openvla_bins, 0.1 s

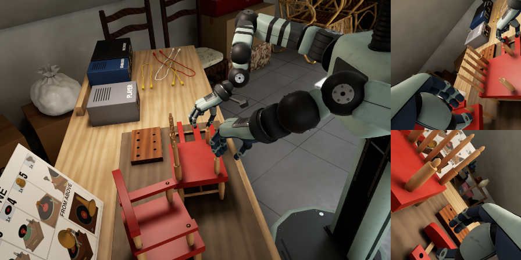R 21 -19 1025, -19 83 53, -94 1 -34, 36, tips 12 15 105, 20 63 105, 5 63 105, -9 34 55. L 77 47 652, -12 73 68, 82 45 -34, 20, tips 13 -23 105, 18 -56 106, 4 -56 105, -10 -56 102. Base. Camera 714, -6 -80 -59

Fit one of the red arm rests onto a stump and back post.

136 128 143 128 132 134 114 128 128 128 128 128 128 128 128 128 128 128 128 128 128 128 128 128 128 64 128 128 128 128 128 128 128 128 128 128 128 128 128 128 128
